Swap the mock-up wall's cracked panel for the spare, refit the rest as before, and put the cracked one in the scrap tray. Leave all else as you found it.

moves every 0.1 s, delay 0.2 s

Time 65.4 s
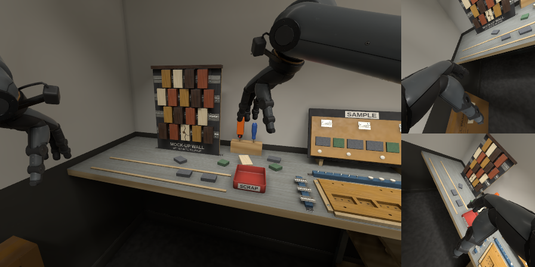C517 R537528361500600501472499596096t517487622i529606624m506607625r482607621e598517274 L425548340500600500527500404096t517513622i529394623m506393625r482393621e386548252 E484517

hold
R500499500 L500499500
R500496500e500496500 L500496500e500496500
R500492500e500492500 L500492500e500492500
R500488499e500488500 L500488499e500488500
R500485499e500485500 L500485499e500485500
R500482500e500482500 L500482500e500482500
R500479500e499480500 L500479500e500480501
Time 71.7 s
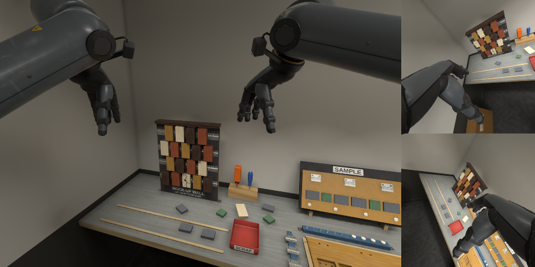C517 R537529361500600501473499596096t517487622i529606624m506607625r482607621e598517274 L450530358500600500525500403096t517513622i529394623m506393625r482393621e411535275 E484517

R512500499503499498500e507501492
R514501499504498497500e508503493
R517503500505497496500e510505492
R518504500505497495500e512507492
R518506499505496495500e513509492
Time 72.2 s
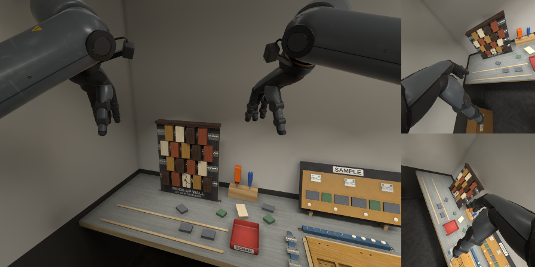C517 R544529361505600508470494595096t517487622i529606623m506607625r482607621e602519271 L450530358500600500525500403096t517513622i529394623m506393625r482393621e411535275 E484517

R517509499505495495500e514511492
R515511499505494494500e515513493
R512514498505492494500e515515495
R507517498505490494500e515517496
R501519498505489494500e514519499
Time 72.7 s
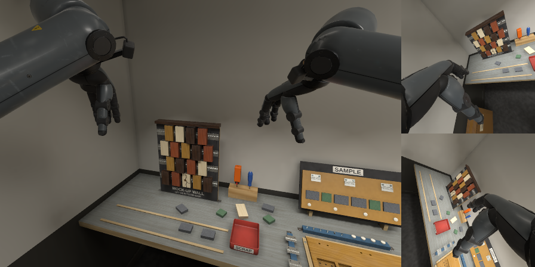C517 R553534361513597518460488591096t517487622i529606623m506607625r482607621e609524267 L450530358500600500524500403096t517513622i529394623m506393625r482393621e411535275 E484517

R494521498506487494500e512520503
R487523499506485493500e511522506
R481524500506484493500e509524510
R477525502506484495500e507527516
R473523506508486496500e503530523
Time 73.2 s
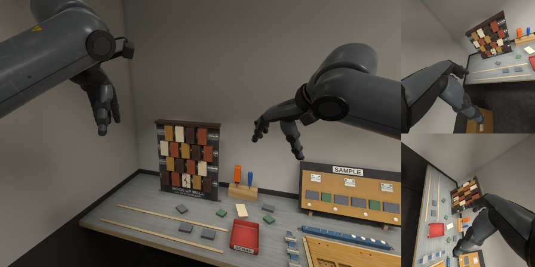C517 R551545361519592533438485577096t517487622i529606623m506607625r482607621e617535267 L450530358500600500524500403096t517513622i529394623m506393625r482393621e411535275 E484517

R470522512508489496500
R466522518508491497500
R461520520509493498500e487530538
R455520519510494498500e481524537
R447517515511493497500e476521538
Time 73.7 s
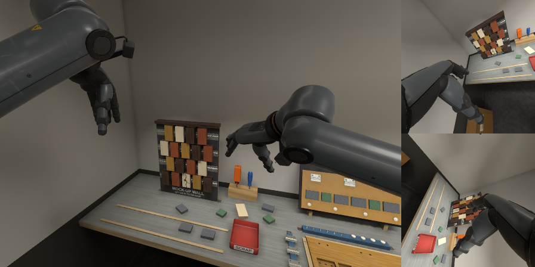C517 R535557368516585550421481559096t517487622i529606623m506607625r482607621e617552282 L450530358500600500525500403096t517513622i529394623m506393625r482393621e411535275 E484517

R439514508512492496500e469517539
R433512499514491496500e465513536
R430510490515490495500e463509533
R429507482516489495500e461505530
R430505475516488495500e459503527
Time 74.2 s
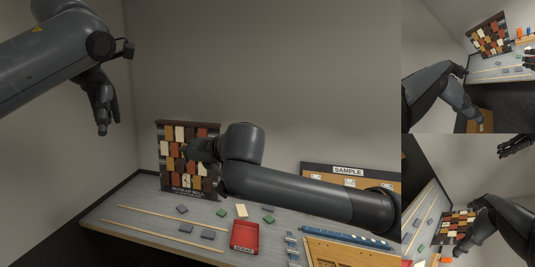C517 R503565373514570570412476541096t517487622i529606623m506607625r482607621e602562303 L450530358500600500525500403096t517513622i529394623m506393625r482393621e411535275 E484517

R433505469516487495500e460500523
R437504463517486495500e462497519
R443504459517486496500e464493514
R451505458515487497500e466492510
R458506459514487497500e469493507
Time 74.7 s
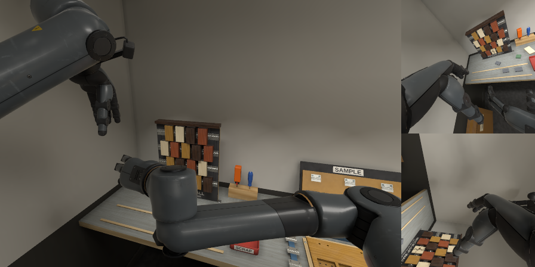C517 R465567357501544590403477512096t517487622i529606623m506607625r482607621e579563317 L450530358500600500524500403096t517513622i529394623m506393625r482393621e411535275 E484517

R465506462513488497500e473493505
R471506465512490497500e475494504
R477506470510491498500e479495502
R483505475507492499500e486494501
R488504481505494499500e488497500
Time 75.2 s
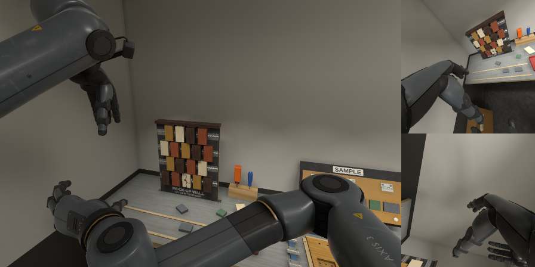C517 R444569337483521596402484486096t517487622i529606623m506607625r482607621e562559321 L450530358500600500524500403096t517513622i529394623m506393625r482393621e411535275 E484517

R493502489503497499500e492497500
R498501495
hold
hold
hold
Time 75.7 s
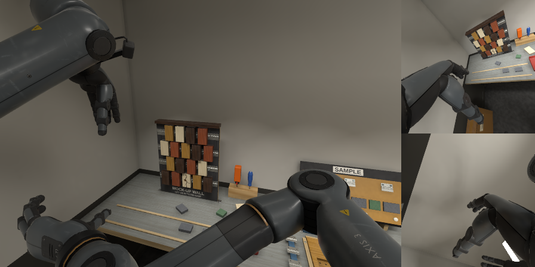C517 R439570330476514596403486478096t517487622i529606623m506607625r482607621e556557321 L450530358500600500525500403096t517513622i529394623m506393625r482393621e411535275 E484517

hold
B502500501
B508500503
B515500506
B523500510
B531500513
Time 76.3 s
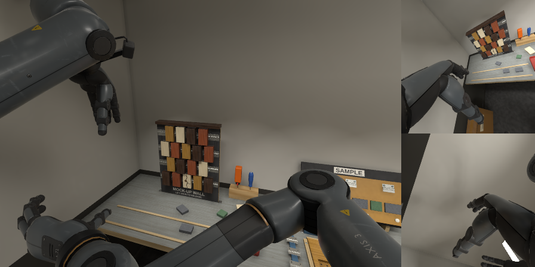C517 R439570330476514596403486478096t517487622i529606623m506607625r482607621e556557322 L450530358500600500524500403096t517513622i529394623m506393625r482393621e411535276 E484517

B538501515
B543501518
B548501519
R499500500 B554501519
R499500500501499500500 B558501522
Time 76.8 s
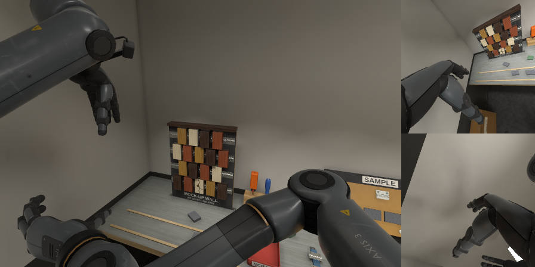C517 R439570330476514596403486478096t517487622i529606623m506607625r482607621e558557318 L450530358500600500525500403096t517513622i529394623m506393625r482393621e412535273 E484517

L499501502 B560501523
B562501524
B564502525
R499500499 L499499499 B564502526
B563502524
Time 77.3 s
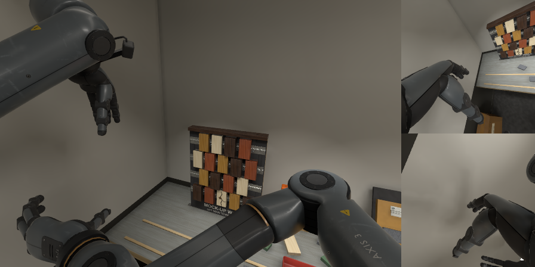C517 R439570330476514596404486477096t517487622i529606623m506607625r482607621e558557317 L450530358500600500525500403096t517513622i529394623m506393625r482393621e412535272 E484517

B561501521
B559501521
B555501521
B551501521
B546501518
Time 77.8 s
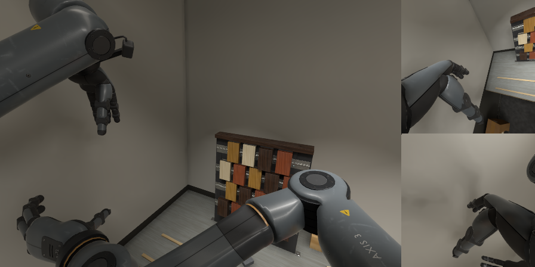C517 R439570330476514596404486478096t517487622i529606623m506607625r482607621e558557317 L450530358500600500524500403096t517513622i529394623m506393625r482393621e412535272 E484517

R500499498 L500499497 B540501515
B534501512
B526501509
B519500506
B511500503
